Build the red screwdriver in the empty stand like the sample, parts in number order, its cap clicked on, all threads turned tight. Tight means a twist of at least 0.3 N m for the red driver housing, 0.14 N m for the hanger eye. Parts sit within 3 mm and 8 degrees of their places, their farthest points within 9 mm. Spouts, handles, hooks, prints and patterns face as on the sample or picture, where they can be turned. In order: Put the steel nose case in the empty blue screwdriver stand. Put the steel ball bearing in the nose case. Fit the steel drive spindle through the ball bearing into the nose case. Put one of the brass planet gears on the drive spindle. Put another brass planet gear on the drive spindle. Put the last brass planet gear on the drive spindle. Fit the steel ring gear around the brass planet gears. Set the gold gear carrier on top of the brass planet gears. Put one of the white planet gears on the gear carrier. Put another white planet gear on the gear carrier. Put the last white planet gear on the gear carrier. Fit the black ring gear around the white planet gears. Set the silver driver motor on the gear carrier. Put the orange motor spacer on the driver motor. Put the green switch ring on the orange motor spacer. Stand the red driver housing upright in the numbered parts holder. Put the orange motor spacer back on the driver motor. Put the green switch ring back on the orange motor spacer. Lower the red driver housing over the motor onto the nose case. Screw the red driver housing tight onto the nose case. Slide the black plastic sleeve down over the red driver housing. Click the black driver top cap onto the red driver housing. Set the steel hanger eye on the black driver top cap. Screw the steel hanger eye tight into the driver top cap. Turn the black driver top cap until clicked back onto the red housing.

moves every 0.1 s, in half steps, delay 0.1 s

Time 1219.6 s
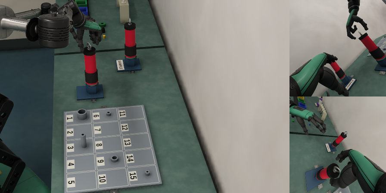C535 R441740686500600500562500578062t515508624i524585625m507585625r490540566l479539559e428672583 L428759745564571469436571530096t515512623i521394624m504394625r488393622l472396602e313734727

R500500500500484500500
R500500500500490500500
hold
hold
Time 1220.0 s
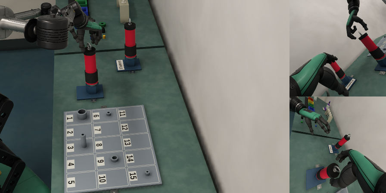C535 R441740686500600500554500584062t515508624i524585625m507585625r490540566l479539559e427672581 L428759745564571469436571530096t515512623i521394624m504394625r488393622l472396602e313734727

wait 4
R500512500
R500522500
R500528500
R500524502
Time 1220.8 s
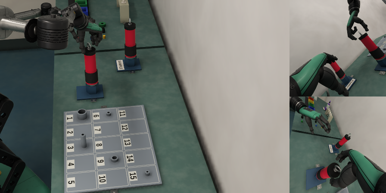C535 R441742686500600500554500584062t515508624i524585625m507585625r490540566l479539559e427673582 L428759745564571469436571530096t515512623i521394624m504394625r488393622l472396602e313734727

R500514500
hold
hold
hold
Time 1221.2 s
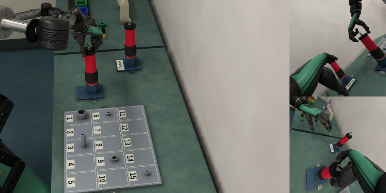C535 R441745686500600500554500584062t515508624i524585625m507585625r490540566l479539559e428674583 L428759745564571469436571530096t515512623i521394624m504394625r488393622l472396602e313734727

hold
hold
R502498502
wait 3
Rt500505500i500494500m499495500
hold
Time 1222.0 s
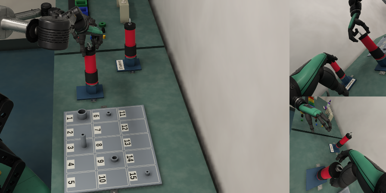C535 R441745686500600500554500584061t515509624i524585625m507585625r490540566l479539559e428674583 L428759745564571469436571530096t515512623i521394624m504394625r488393622l472396602e313734727

Rt500505500i500494500m500495500
Rt500504500i500495500m500496500
Rt500499500i500495500m500496500
Ri500495500m500496500
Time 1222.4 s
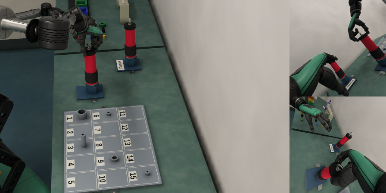C535 R441745686500600500554500584050t515513624i524577625m506578625r490540566l479539559e428674583 L428759745564571469436571530096t515512623i521394624m504394625r488393622l472396602e313734727

Ri500495500m500496500
Ri499501500m500496500
Rm500496500
Rt501509500i499496500m500498500
Rt502526496i499487498m500491497r500501498l500500498
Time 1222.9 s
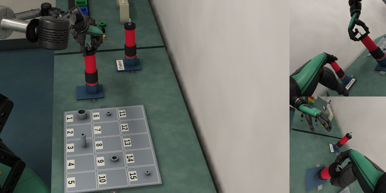C535 R442745686500600500554500584049t515511624i524575625m506574625r490540566l479539559e428674583 L428759745564571469436571530096t515512623i521394624m504394625r488393622l472396602e313734727

Rt503540489i498480495m499483494r500500497
Rt504543487i498479494m499480493l501500497
Rt504543486i498476493m500478492r500500497
Rm500478492r500500497l501501498
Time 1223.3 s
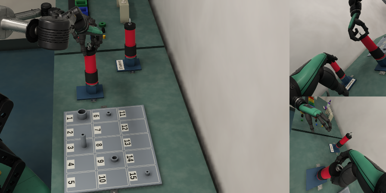C535 R441745686500600500554500584043t515515624i524573625m505573625r491540563l479539557e428674583 L428759745564571469436571530096t515512623i521394624m504394625r488393622l472396602e313734727

Rt503540488i497478494m500480493r500500497l500500498
Rt502532492i497483496m499484495r500500497l500500498
R500500500500504500500t502531492l500500498
R500500498500510500500r499501497l500501498
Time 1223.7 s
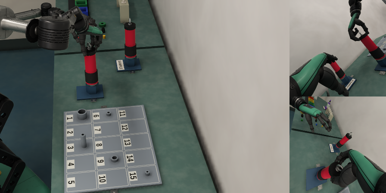C535 R441745686500600500554500584043t515514625i525572625m506573625r491540560l479540554e428674583 L428759745564571469436571530096t515512623i521394624m504394625r488393622l472396602e313734727

R500500498500520500500t503532492l500501498
R500500498500530500500
R500500500500542500500
R500500498500552500500r500502499l500501499
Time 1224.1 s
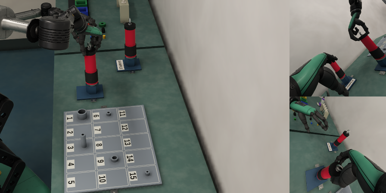C535 R442745686500600500564500577043t515514624i525572625m505573625r490541557l479541552e428674584 L428759745564571469436571530096t515512623i521394624m504394625r488393622l472396602e313734727

R500500498500558498500e513500540
R500500498498558498500t503536490i497481495m500483494
R500500500498552500500t504540488i497479494m500481493
R500500500500542500500t504543486i497477493m500479492r500501500
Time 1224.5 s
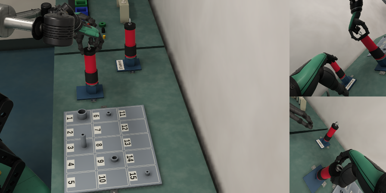C535 R442745686500600500588500547043t515514624i524572626m505573625r490542556l478542551e431674591 L428759745564570469436571530096t515512623i521394624m504394625r488393622l472396602e314733727

R500500498500528500500t504540488i497478494m500480493
R500500500500516500500t503532492i497482496m500484495r500501499
R500500500498510500500m500485495
Rt503532492i497483495
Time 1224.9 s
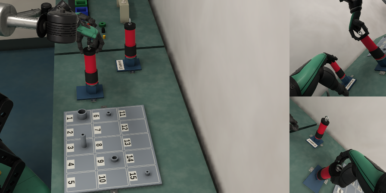C535 R442745686500600501597500526043t515514625i524572626m506573625r490543556l478542551e432675596 L428759745564571469436571530096t515512623i521394624m504394625r488393622l472396602e314733727

hold
hold
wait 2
R498500498
hold
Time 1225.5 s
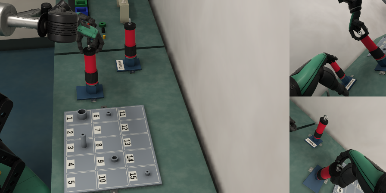C535 R442745685500600500597500524044t515514624i523573625m505573625r490543555l478542551e432675597 L428759745564571469436571530096t515512623i521394624m504394625r488393622l472396602e314733727

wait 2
R500500500500492500500
R500500500500486500500
R500500500502480500500t501534491i498481495m501484494e497490480
R500500500502478500500t502538489i498479494m501482493
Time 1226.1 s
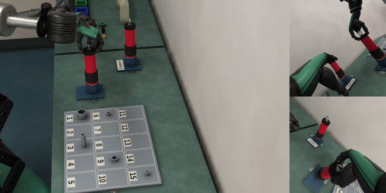C535 R442745686500600500595500530044t515514624i523573625m505573625r490543555l478542551e432675596 L428759745564571469436571530096t515512623i521394624m504394625r488393622l472396602e314733727

R500500500500480500500t502537490i498480495m500482494
R500500500500486500500t502538489i497480494
R500500500500492500500t502536490i497480495
Rt502532493i497483496m500485495
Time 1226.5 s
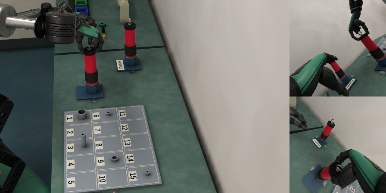C535 R442745686500600500591500541043t514514624i524572625m506573625r490543555l478542551e431674593 L428759745564571469436571530096t515512623i521394624m504394625r488393622l472396602e313735727

hold
hold
R500506498
R500512498
R500516498t503534491i498482495m500484494
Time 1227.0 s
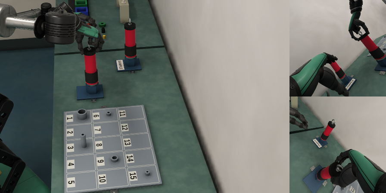C535 R442745686500600500591499542044t514514625i524572625m506573625r490543555l478542551e431674593 L428759745564571469436571530096t515512623i521394624m504394625r488393622l472396602e313735727

R500520498t504538489i498480494m500482493
R500526498t504542487i497478494m500480493
R498528498t505545486i497478494
Rm499480493
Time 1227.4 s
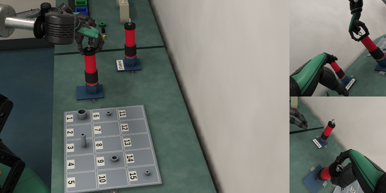C535 R442746686501600501591499542043t514514624i524571625m507572624r490543555l478542551e431675593 L427759745564570469436571530096t515512623i521394624m504394625r488393622l472396602e313734727

R498526496
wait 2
R498518496
R500510496
R500502498
R498496498
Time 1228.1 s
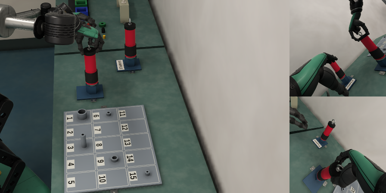C535 R442746686501600501591499542043t514514624i524572625m506572624r490543555l478542551e431675593 L427759745564570469436571530096t515512623i521394624m504394625r488393622l472396602e313735727

hold
Rt504541487i497479494m499481493
Rt503533492i498483496m500485495
Rt503532492
Rt502526495i498487497m500488497
